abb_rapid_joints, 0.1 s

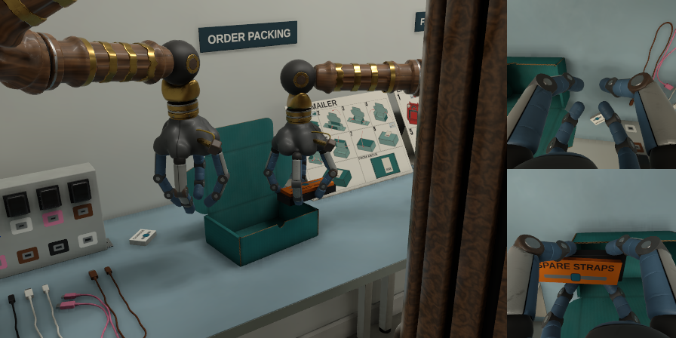R joints 46 44 -104 107 42 -93 16, 514 -65 127, -1 0 -100, 65 76 -1, 70, tips 0 -46 178, 45 -1 178, -3 44 178, -45 2 178. L joints 69 67 -119 126 53 -79 27, 472 233 197, 4 -5 -100, -77 63 -6, 43, tips 0 31 179, 31 0 179, 0 -31 179, -31 0 179. Torso joints 575. Base. Camera -406 577 590, 82 -46 -34, -50 -87 -4
T_ROB_R: MoveAbsJ [46.2,43.5,-104.1,106.9,42.4,-93.3,16.2], vmax, fine, tool0;
T_ROB_R: g_MoveTo 70.4;
T_ROB_R: Set_thumb [0.0,-45.6,177.9];
T_ROB_R: Set_index [44.5,-0.9,177.8];
T_ROB_R: Set_middle [-2.5,44.4,177.8];
T_ROB_R: Set_ring [-45.2,1.6,177.9];
T_ROB_L: MoveAbsJ [68.8,66.7,-119.2,126.2,52.6,-79.1,27.1], vmax, fine, tool0;
T_ROB_L: g_MoveTo 43.1;
T_ROB_L: Set_thumb [0.0,31.4,179.1];
T_ROB_L: Set_index [30.7,0.5,178.8];
T_ROB_L: Set_middle [0.0,-31.3,179.3];
T_ROB_L: Set_ring [-30.5,0.4,179.1];
Set_torso [574.7];
Set_base [0.0,0.0,0.0];

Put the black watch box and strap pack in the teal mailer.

T_ROB_R: MoveAbsJ [37.2,42.5,-98.8,101.9,41.5,-93.1,17.3], vmax, fine, tool0;
T_ROB_R: g_MoveTo 55.6;
T_ROB_R: Set_thumb [0.0,-36.4,175.1];
T_ROB_R: Set_index [30.5,8.9,172.8];
T_ROB_R: Set_middle [6.4,30.4,172.8];
T_ROB_R: Set_ring [-30.2,-8.3,172.9];
T_ROB_L: MoveAbsJ [68.9,66.7,-119.2,126.3,52.6,-79.0,27.1], vmax, fine, tool0;
T_ROB_L: g_MoveTo 43.0;
T_ROB_L: Set_thumb [0.0,31.8,178.9];
T_ROB_L: Set_index [30.8,0.4,178.7];
T_ROB_L: Set_middle [-0.3,-31.7,179.2];
T_ROB_L: Set_ring [-30.6,0.4,179.1];
Set_base [0.1,-0.1,0.0];
